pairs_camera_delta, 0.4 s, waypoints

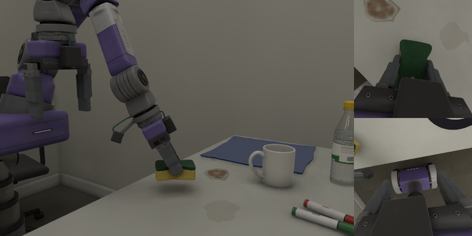R -219 -19 580, 0 98 18, -56 15 -81, 94. L -5 115 746, 47 86 19, 8 17 -98, 51. Camera 312, 0 -98 -18

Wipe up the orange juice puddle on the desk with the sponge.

R: position x=+0 y=+0 z=+0 | L: position x=-14 y=+36 z=+10 rotation rx=+0.5 ry=-2.5 rz=-0.4 grip=+40
